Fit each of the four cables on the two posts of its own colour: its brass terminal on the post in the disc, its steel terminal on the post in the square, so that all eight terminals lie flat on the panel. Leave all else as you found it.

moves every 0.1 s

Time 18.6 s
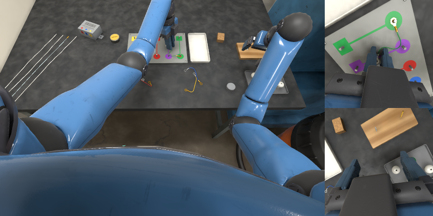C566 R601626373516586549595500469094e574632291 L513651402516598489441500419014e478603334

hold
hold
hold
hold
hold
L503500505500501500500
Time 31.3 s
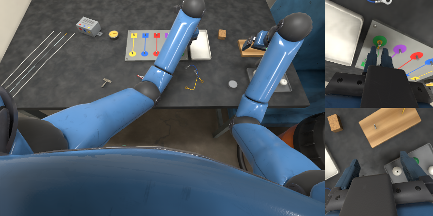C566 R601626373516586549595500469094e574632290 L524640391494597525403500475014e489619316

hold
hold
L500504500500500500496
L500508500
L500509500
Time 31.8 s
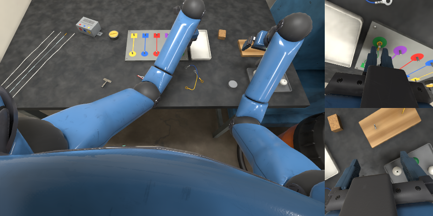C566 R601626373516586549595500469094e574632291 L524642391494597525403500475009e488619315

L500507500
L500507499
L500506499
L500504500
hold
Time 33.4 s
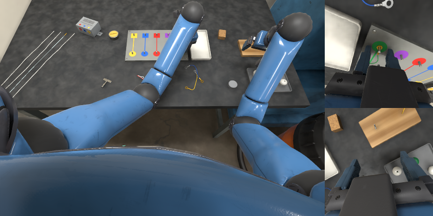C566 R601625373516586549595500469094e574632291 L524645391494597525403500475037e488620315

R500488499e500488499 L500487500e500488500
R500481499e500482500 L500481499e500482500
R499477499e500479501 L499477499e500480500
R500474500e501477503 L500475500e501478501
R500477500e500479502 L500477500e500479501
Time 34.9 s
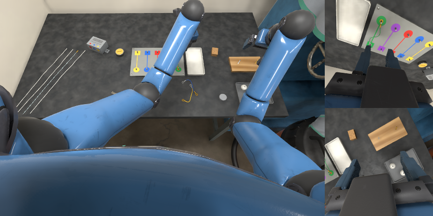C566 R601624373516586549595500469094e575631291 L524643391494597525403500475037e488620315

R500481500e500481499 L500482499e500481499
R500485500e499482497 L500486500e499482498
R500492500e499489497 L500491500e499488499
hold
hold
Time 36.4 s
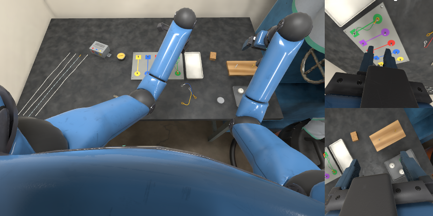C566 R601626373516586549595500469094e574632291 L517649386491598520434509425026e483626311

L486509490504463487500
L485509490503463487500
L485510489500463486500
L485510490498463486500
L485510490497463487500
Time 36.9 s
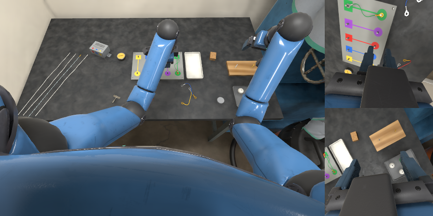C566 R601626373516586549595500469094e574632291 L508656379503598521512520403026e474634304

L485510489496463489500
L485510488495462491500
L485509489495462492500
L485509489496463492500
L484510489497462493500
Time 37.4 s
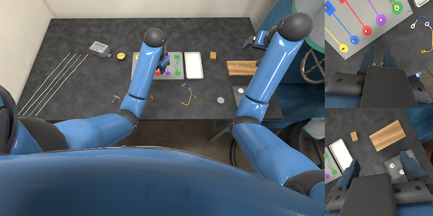C566 R601626373516586549595500469094e574632291 L499661373507598517576506435026e467639297

L483510490497461494500
L483510490498462496500
L483511489499461497500
L483511489499461499500
L483511490500462500500
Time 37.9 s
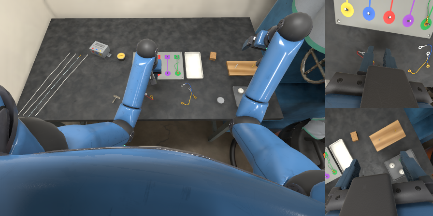C566 R601626373516586549595500469094e574632291 L489667367501598518600498505026e463643289

L483512490501461500500
L482514490502461501500
L481515490502461502500
L482515488502461503500
L483515488501463504500
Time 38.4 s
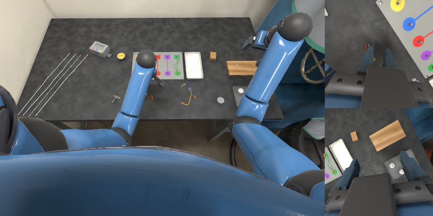C566 R601625373516586549595500469094e574632291 L480675362486598516569498572026e461646282

L484515489501466504500
L487512493501475503500
L492508495500484502500
L496504497500492501500
hold
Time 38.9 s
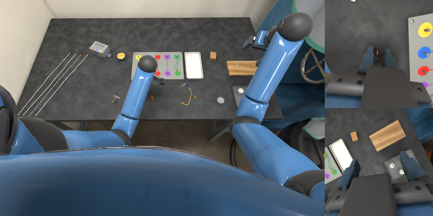C566 R601626373516586549595500469094e574632291 L474681358475597509534500594026e460646281

L500499500500500500500
hold
hold
hold
L500505499500501500500
L501511499
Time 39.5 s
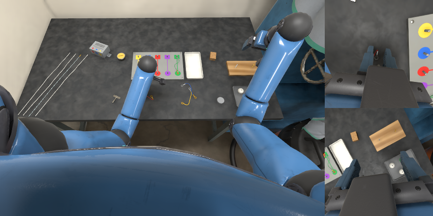C566 R601626373516586549595500469094e574632291 L474682358475597509534500594026e460646281

L501514500500501500500
L500514500
L500510500
L500506499
L500503500
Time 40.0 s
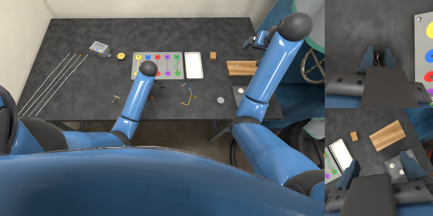C566 R601626373516586549595500469094e574632291 L474688358475596509535500594026e460647279

hold
L500500500500500500475
hold
hold
hold
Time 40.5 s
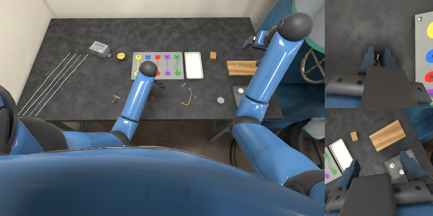C566 R601626373516586549595500469094e574632291 L474688358475596509535500594016e460647279

hold
hold
hold
hold
L500492500
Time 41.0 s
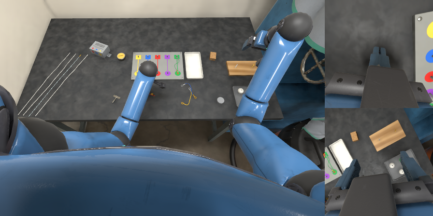C566 R601626373516586549595500469094e574632291 L474688358475596509535500594003e460647279

L500483502500502500500
L504474513500510500500
L509470524500520500500
L513472535501529500500
L515477542501535501500
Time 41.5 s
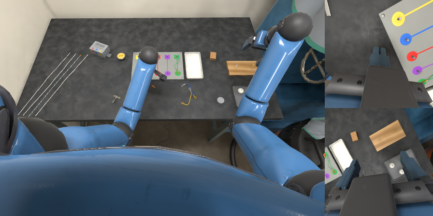C566 R601625373516586549595500469094e574632291 L478674370480596518566500575003e463644288

L517480545502537500500
L518483544502537500500
L518485543502537500500
L518485543502538499500
L518485543502538499500
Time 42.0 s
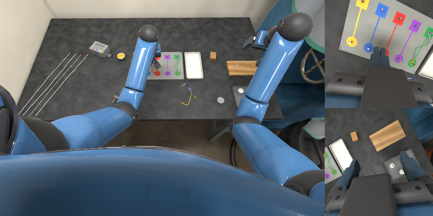C566 R601625373516586549595500469094e574632291 L488665395498596529599499512003e466636304

L518486543502537499500
L518486542501537498500
L518486541501537498500
L517486539502535498500
L515487534501532499500
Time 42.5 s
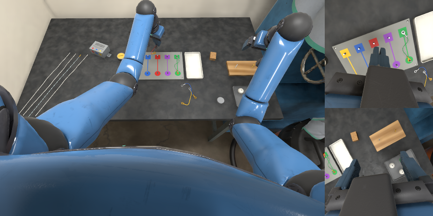C566 R601626373516586549595500469094e574632291 L498657418519595524584497446003e468619325

L511490524501524499500
L507494515501514499500
L503498506500506499500
L501499501500502500500
hold
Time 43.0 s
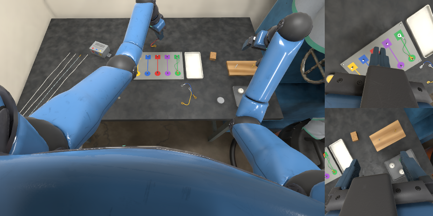C566 R601626373516586549595500469094e574632291 L501655424525595521572496431003e469607334

hold
hold
R500501500 L500501500
R499507500e500507500 L500507500e500507500
R499515499e500516500 L500515500e500516500
R500521499e500521499 L500522500e499522500
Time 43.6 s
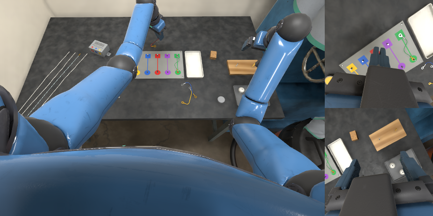C566 R601626373516586549595500469094e574632291 L501656424524595521572497431003e469607334

R501525500e499523498 L500525500e499522500
R500526501e499523497 L500525500e499522499
R500521500e500521499 L500521500e500521500
R500518499e500520501 L500519499e500520500
R500519500e500520500 L500519499e500520500
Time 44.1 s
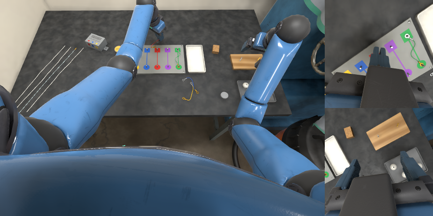C566 R601627373516586549595500469094e574634290 L501657424524595521572497431003e469608334

R500519500e500520500 L500519500e500520500
R500518500e500519501 L500517500e500520500
R500513500e501517504 L500513500e500519500
hold
hold
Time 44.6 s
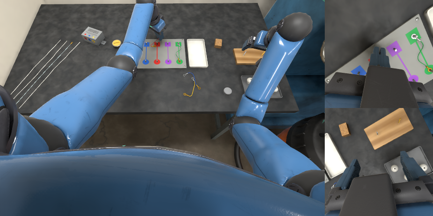C566 R601625373516586549595500469094e574632291 L501655423524595521572497431003e469607333

hold
hold
hold
R500501500
hold
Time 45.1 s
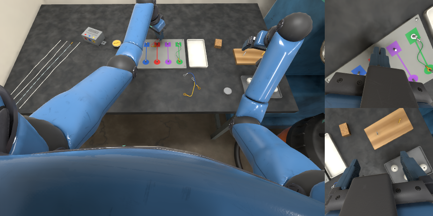C566 R601626373516586549595500469094e574632290 L501656424524595521572497431003e469607334

L498502498502501501500
L497504496504502501500
L498506497504501500500
L499507499503500499500
L500510499503500498500
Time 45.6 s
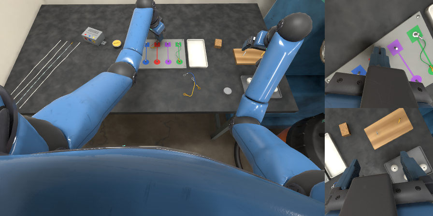C566 R601626373516586549595500469094e574632291 L500657423525593526571501429003e468612331

L499512499504500496533
L500509500503500496500
L500503500
hold
hold
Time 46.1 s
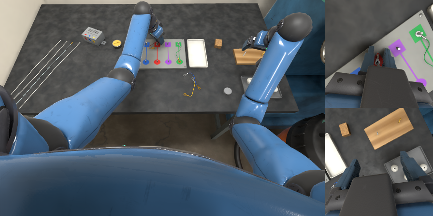C566 R601626373516586549595500469094e574632291 L500660423528591529571501429030e467616328

hold
hold
hold
hold
L500491500
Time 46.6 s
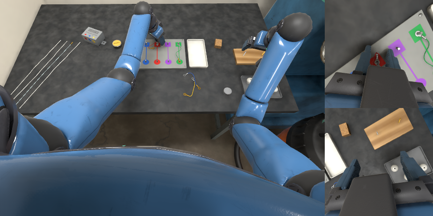C566 R601626373516586549595500469094e574632291 L500660423528591529571501429036e467616328

L500483500500496500500
L496483499500483500497
L493489496499469501500
L491494495499463501500
L490498495499461501500
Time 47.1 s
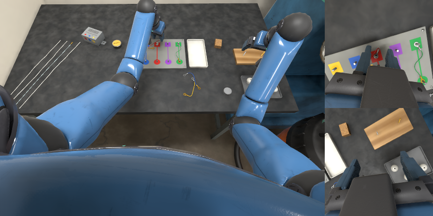C566 R601626373516586549595500469094e574632291 L497653421514592537593500463033e469619324

L490500495498459500500
L491499495498459500496
L490499494498460500500
L490499493498460500500
L491500492498460499500
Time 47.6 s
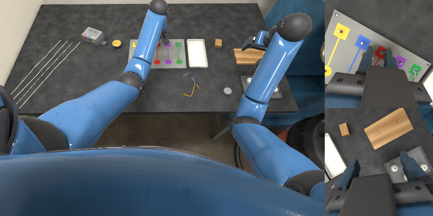C566 R601626373516586549595500469094e574632291 L492653418485593533592500539029e475617325

L492499491499460499497
L492499491499459499500
L492499491499459499500
L493499491499460499500
L494499490499460498496
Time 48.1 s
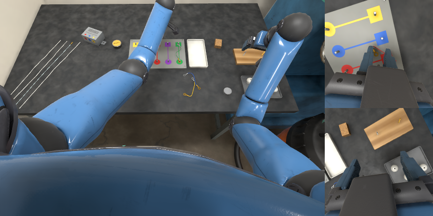C566 R601626373516586549595500469094e574632290 L487653413469594512537500593026e478607331

L494499491500461498500
L494499492500465499500
L496499494500474499500
L498499496500483499500
L499500498500491500500
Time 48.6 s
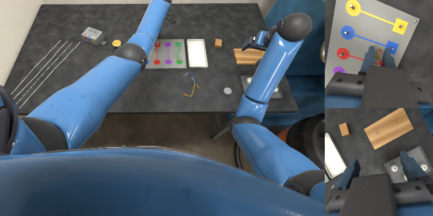C566 R601626373516586549595500469094e574632290 L485653409469595494481500598022e478597337

hold
hold
hold
L500494499500499499500
L501489499
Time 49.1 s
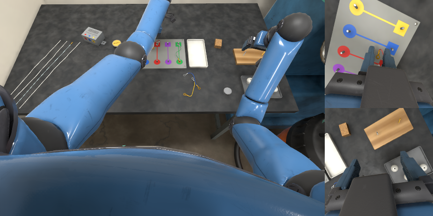C566 R601626373516586549595500469094e574632290 L485651409470595493477500597022e478596337

L501488500500499500500
L500490500500498500500
L500494499
hold
hold
hold
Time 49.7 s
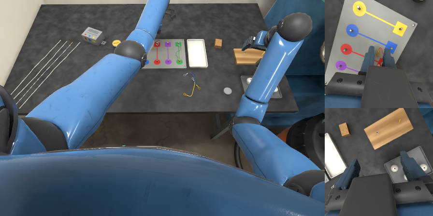C566 R601626373516586549595500469094e574632290 L485648409470595492476500597022e478595338

R500504499e500505500 L500504500e500505500
R500511499e500511500 L500510500e500512500
R500513500e500514501 L500513500e500515500
R500509501e500510501 L500510501e500511500
hold
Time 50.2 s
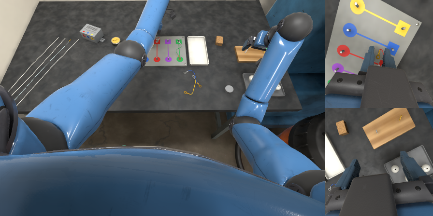C566 R601625373516586549595500469094e574632291 L485648409470595492476500597022e478595337

hold
hold
hold
hold
L499505499500500501492
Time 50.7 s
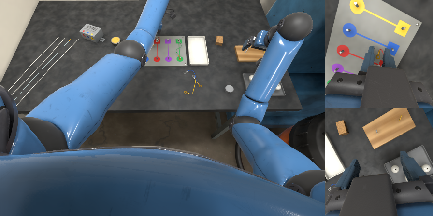C566 R601625373516586549595500469094e574632291 L485648409470595492476500597022e478595338

L499511499500501501500
L500514499
L500513499
L500510500
L500507500
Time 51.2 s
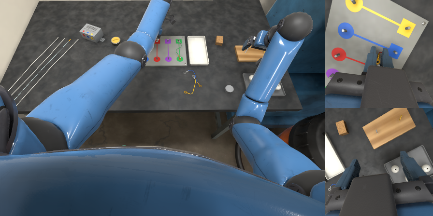C566 R601625373516586549595500469094e574632291 L485654409469595492477500597014e478596337

hold
hold
hold
L500501500500500499486
hold
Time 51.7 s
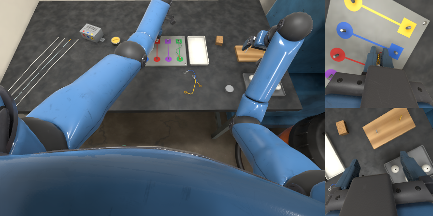C566 R601625373516586549595500469094e574632291 L485655409469595493477500597014e478596337

L500501500500500500500
hold
hold
hold
hold
hold
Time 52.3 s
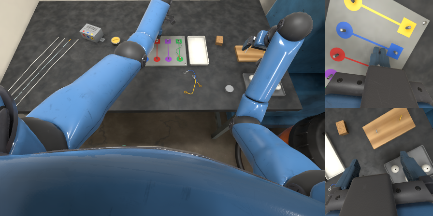C566 R601625373516586549595500469094e574632291 L485655409470595493476500597003e478596337

L502500494
L504498489
L506498487
L508498487500500500500
L508499489
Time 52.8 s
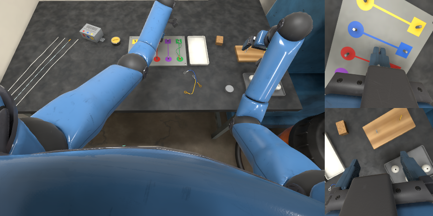C566 R601625373516586549595500469094e574632291 L488654403470595493477499597003e478604333

L506500491501500500500
L503500491502500499500
L501500491504499499500
L499500492507499498500
L498500493508498497500
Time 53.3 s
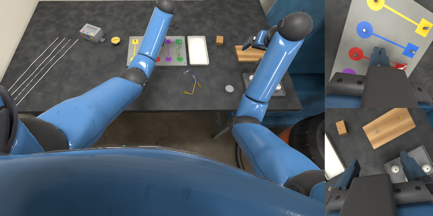C566 R601625373516586549595500469094e574632291 L489654399473596501475492597003e478614326

L498500492507498498500
L498500492504498499500
hold
L499499499
hold
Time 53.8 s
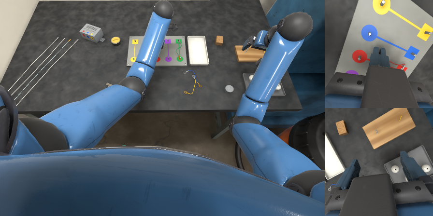C566 R601625373516586549595500469094e574632291 L488654396474596506473487595003e476620321

hold
L500500497503499500500
L500500495505500499500
L499500494503504500500
L499500495500509501500
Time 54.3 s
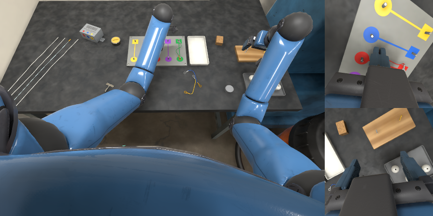C566 R601625373516586549595500469094e574632291 L488654395475596511477482596003e475623318

L500500497496516503500
L500500499494521505500
L500499500493523505500
L500499500494525505500
L500499500498527504500
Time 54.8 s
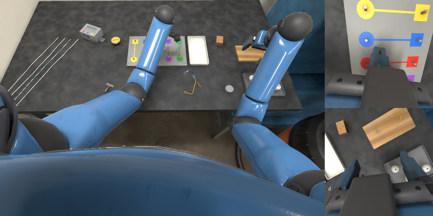C566 R601625373516586549595500469094e574632291 L488654395472595514520492598003e476624317

L500500500502527503500
L500499500506525501500
L500499500509523499500
L499499500511522499500
L499499500512522499500
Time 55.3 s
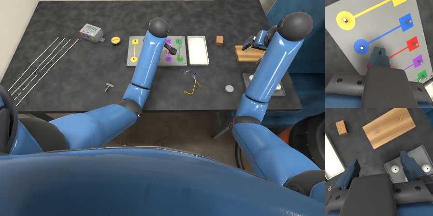C566 R601625373516586549595500469094e574632291 L488654395481591536559481579003e471633306

L500499500512525499500
L501498499511527500500
L501496500509524501500
L501494500506519501500
L503492500503511496500
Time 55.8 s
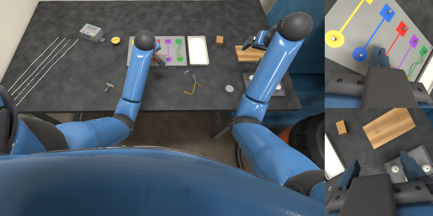C566 R601625373516586549595500469094e574632291 L489652395504583556587469539003e464641295

L505491500502504489500
L507495500503500480500
L507500499505498474500
L505501499505498477500
L503500500504499484500
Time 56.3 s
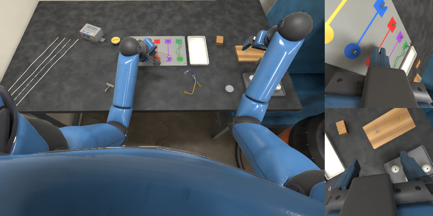C566 R601625373516586549595500469094e575632291 L492650394533571562569437536003e458644289

L501500500502499492500
hold
hold
hold
hold
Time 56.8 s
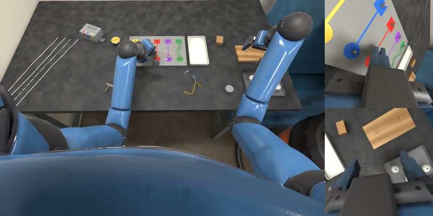C566 R601625373516586549595500469094e574632291 L492650394535569563566434536003e457645287

L499499499501492500500
L498498497501483500500
L496496495502475501500
L495496494502469502500
L495498494502469502500
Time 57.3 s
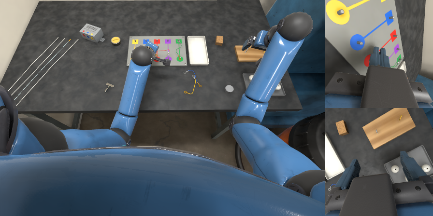C566 R601625373516586549595500469094e574632291 L490649392505567574547433558003e460646283

L496499494502472502500
L497499494501474502500
L497499494501473502500
L498500493501470502500
L499500492501468502500
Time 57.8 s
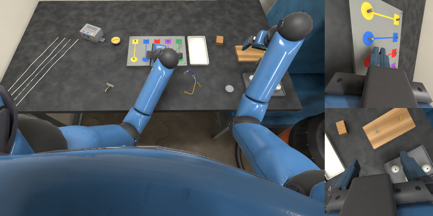C566 R601625373516586549595500469094e574632291 L489649389463565566512433573003e469643287

L500500493501474502500
L500500495500482501500
L499500498500491501500
hold
hold
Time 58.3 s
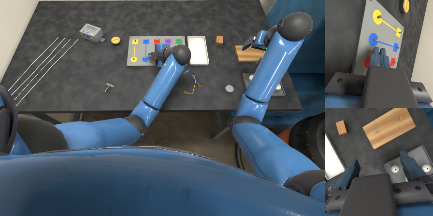C566 R601625373516586549595500469094e574632291 L488649387447563556497432573003e476639293

hold
L502503500500501498500
L504506500500501497500
L502507499
L501507499500501501500
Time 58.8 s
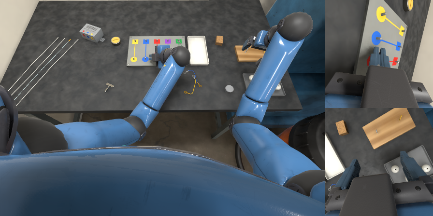C566 R601625373516586549595500469094e574632291 L489651387449565557496432573003e475640292

L501506500500501505500
L500505500500500507510
L500502500500500504506
hold
hold
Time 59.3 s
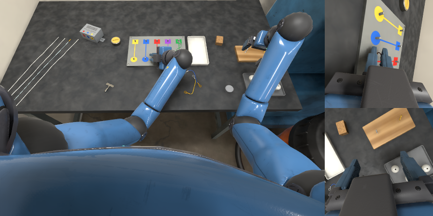C566 R601625373516586549595500469094e574632291 L490652388445560558501431572012e476640292

hold
hold
L500504499499500500507
L500503500
L500502501498500500500
hold
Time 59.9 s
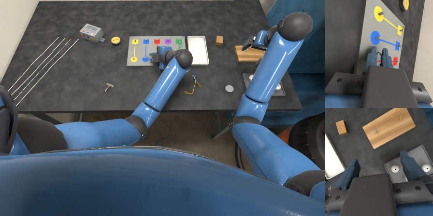C566 R601625373516586549595500469094e574632291 L490652388445560558501431573014e476639292

L500503499
L503500496
L506497492
L508493491
L507491492
